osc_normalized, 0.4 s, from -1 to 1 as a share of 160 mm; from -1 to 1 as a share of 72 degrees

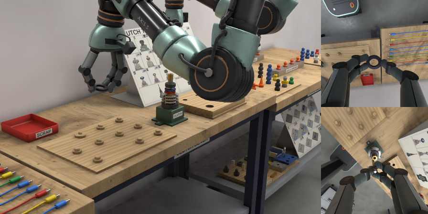R 546 -187 234, 1 -1 -100, 77 -64 1, 0, tips 0 -7 145, 12 8 147, -12 0 144. L 436 299 261, 21 3 -98, 23 97 8, 26, tips 0 22 145, 12 -21 146, -12 -21 146. Base. Camera -253 1081 567, 52 -79 -33, -83 -56 1

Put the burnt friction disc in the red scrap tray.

[0.001, -0.002, -0.001, 0.000, 0.000, 0.000, 1.00, 0.000, 0.000, 0.000, 0.000, -0.007, -0.005, 0.000, 0.000, 0.000, 0.000, 0.000, 0.000, 0.000, 0.000, 0.000, 0.82, 0.000, 0.000, 0.000, 0.000, 0.000, 0.000, 0.000, 0.000, 0.000, 0.000, 0.000, 0.015]
